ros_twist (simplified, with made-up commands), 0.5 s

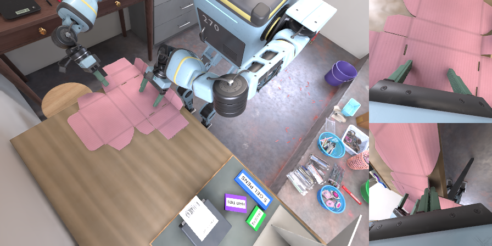R 575 -201 792, -17 62 -76, -1 -77 -63, 3. L 469 -38 778, 51 -1 -86, -1 -100 0, 88. Base. Camera 741 332 1448, -40 -23 -89, -71 69 15

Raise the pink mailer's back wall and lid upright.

right_twist: {linear: {x: -0.017, y: -0.002, z: 0.010}, angular: {x: 0.13, y: -0.51, z: 0.03}}
right_gripper: {position: 0.000}
left_twist: {linear: {x: 0.000, y: 0.000, z: 0.000}, angular: {x: 0.00, y: 0.00, z: 0.00}}
left_gripper: {position: 0.090}
cmd_vel: {linear: {x: 0.000, y: 0.000}, angular: {z: 0.000}}
